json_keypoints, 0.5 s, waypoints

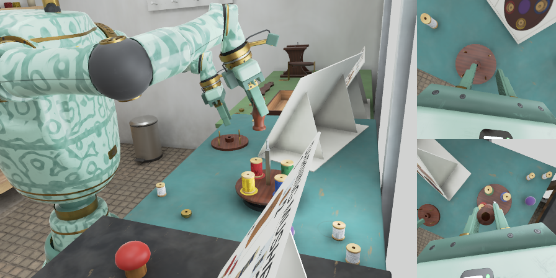R 571 -82 234, 34 11 -93, 30 -95 -1, 29. L 467 242 100, 33 0 -95, -1 -100 0, 44. Base. Camera 554 -850 472, -13 92 -37, 99 11 -9
{"right": {"points": [529.8, -95.3, 345.9, 563.5, -58.0, 234.1, 578.4, -105.1, 233.9]}, "left": {"points": [428.3, 242.1, 213.7, 467.2, 209.9, 100.2, 467.7, 274.2, 100.4]}, "base": [0.0, 0.0, 0.000]}

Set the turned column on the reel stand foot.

{"right": {"points": [546.1, -109.6, 340.6, 581.2, -73.9, 228.8, 594.2, -120.3, 228.5]}, "left": {"points": [428.3, 242.2, 213.7, 467.2, 209.7, 100.3, 467.8, 274.1, 100.3]}, "base": [0.1, 0.0, 0.000]}
